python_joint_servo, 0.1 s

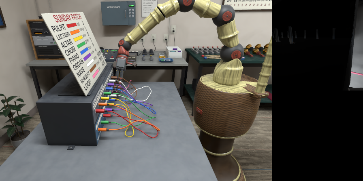R joints 21 23 37 70 43 50 -29, 721 -117 63, 31 43 -85, -27 -82 -51, 12. Torso joints 183. Base. Camera 897 823 494, -27 -87 -42, -95 30 -1
arm.servo_j([0.374, 0.407, 0.639, 1.226, 0.744, 0.866, -0.508])
arm.gripper.move(0.012)
torso.move(0.183)
base.move(0.000, 0.000, 0.000)

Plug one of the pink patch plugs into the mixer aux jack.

arm.servo_j([0.373, 0.404, 0.641, 1.227, 0.749, 0.858, -0.510])
arm.gripper.move(0.000)
